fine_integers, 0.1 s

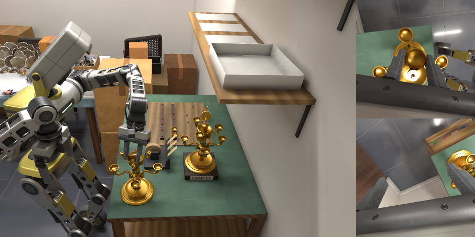R 280 -319 348, 0 0 -100, 0 100 0, 110. L 445 -136 251, -4 -33 -94, -100 7 2, 38. Base. Camera 735 -818 966, -14 80 -58, 98 21 5
27963,-31948,34782,1,-31414,-2,11000,44470,-13625,25059,19534,-20944,3110,3759,0,0,0

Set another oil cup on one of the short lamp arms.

27966,-31934,34787,2,-31414,-1,11000,44657,-13817,25010,19530,-20947,3108,2759,0,0,-2
